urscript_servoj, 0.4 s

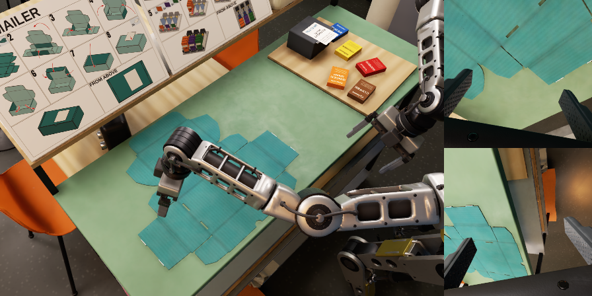R joints 113 -8 -93 116 83 -76 41, 265 136 143, 36 22 -91, -93 10 -34, 109. L joints 76 46 -42 41 51 -93 12, 575 535 119, 22 11 -97, -45 89 0, 108. Torso joints 385. Base. Camera 183 797 925, 38 -44 -81, -76 -65 0
servoj([1.9664, -0.1473, -1.6187, 2.0194, 1.4403, -1.3345, 0.7195]) # right
rq_move(2) # right
servoj([1.3327, 0.8060, -0.7303, 0.7201, 0.8904, -1.6154, 0.2140]) # left
rq_move(6) # left
set_torso([0.385])
set_base([0.000, 0.000, 0.0000])

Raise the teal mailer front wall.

servoj([1.9209, -0.1643, -1.6880, 2.0347, 1.3647, -1.2986, 0.7647]) # right
rq_move(199) # right
servoj([1.1925, 0.8115, -0.7063, 0.7463, 0.9035, -1.5034, 0.2343]) # left
rq_move(70) # left
set_base([0.000, 0.000, 0.0004])
